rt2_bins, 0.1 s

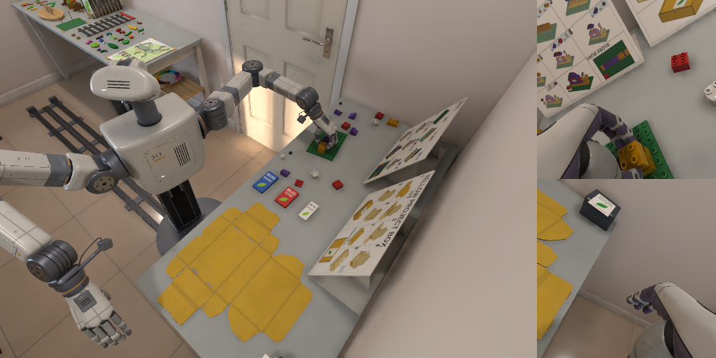R 462 -377 130, 0 0 -100, 100 0 0, 96, tips 15 -12 123, 21 106 124, 4 106 125, -13 107 122, -28 104 102. L 352 578 48, 0 -2 -100, -93 -38 0, 25, tips 15 -25 124, 25 -65 126, 6 -66 125, -10 -42 56, -22 -41 51. Base. Camera 882 -186 930, -48 40 -78, 66 75 -2

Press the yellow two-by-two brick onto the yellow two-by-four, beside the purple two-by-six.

0 128 128 128 128 128 128 0 128 128 128 128 128 128 128 128 128 128 128 128 128 128 128 128 127 128 128 128 128 227 128 128 128 128 128 128 128 128 128 128 128 128 128 128 128 128 128 128
